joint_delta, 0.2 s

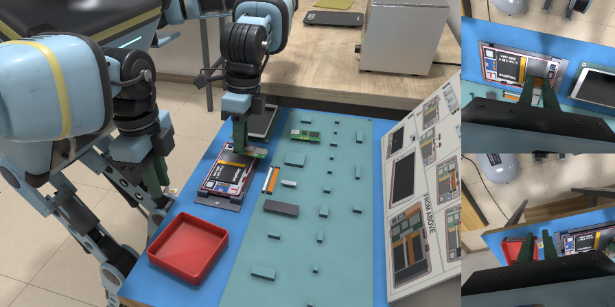R joints 147 43 -110 137 96 -75 83, 368 -155 68, 9 2 -100, -15 99 0, 18. L joints 128 27 -95 115 94 -78 93, 431 45 45, 1 -13 -99, -11 99 -13, 18. Torso joints 335. Base. Camera 689 -484 468, -37 70 -61, 89 45 -4

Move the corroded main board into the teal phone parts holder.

R494499496499494503501494 L503501483414512467378491 T504
